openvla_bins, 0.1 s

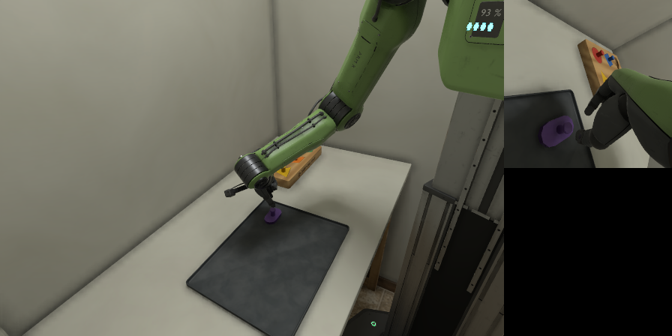R 60 97 899, 43 73 53, -9 -56 83, 15, tips 15 26 124, 16 68 125, 6 44 74, -10 40 66. Base. Camera 632, -9 -85 -52

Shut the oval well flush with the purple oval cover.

129 133 131 128 128 128 39 128 128 128 128 128 128 128 128 128 128 128 128 128 128 128
